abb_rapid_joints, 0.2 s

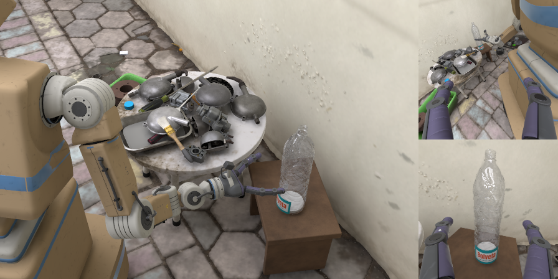R joints -7 16 9 83 54 1 125, 303 -674 64, 50 -87 -1, -87 -50 0, 126, tips 0 -75 146, 0 74 147. L joints 39 59 -21 144 -58 14 145, 285 108 246, -3 -89 -45, -98 12 -19, 126, tips 0 75 146, 0 -74 147. Torso joints 101. Camera -688 -665 1112, 72 12 -68, 15 -99 -1
T_ROB_R: MoveAbsJ [-6.6,16.1,8.9,82.9,53.8,1.5,124.7], vmax, fine, tool0;
T_ROB_R: g_MoveTo 126.1;
T_ROB_R: Set_thumb [0.0,-74.6,145.8];
T_ROB_R: Set_index [0.0,73.8,146.5];
T_ROB_L: MoveAbsJ [39.1,59.2,-20.7,144.0,-58.0,13.7,144.9], vmax, fine, tool0;
T_ROB_L: g_MoveTo 126.1;
T_ROB_L: Set_thumb [0.0,74.6,146.0];
T_ROB_L: Set_index [0.0,-74.1,146.5];
Set_torso [101.3];

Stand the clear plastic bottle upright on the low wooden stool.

T_ROB_R: MoveAbsJ [-6.8,15.9,8.8,83.0,54.0,1.9,124.6], vmax, fine, tool0;
T_ROB_R: Set_thumb [0.0,-75.2,145.5];
T_ROB_R: Set_index [0.0,73.7,146.6];
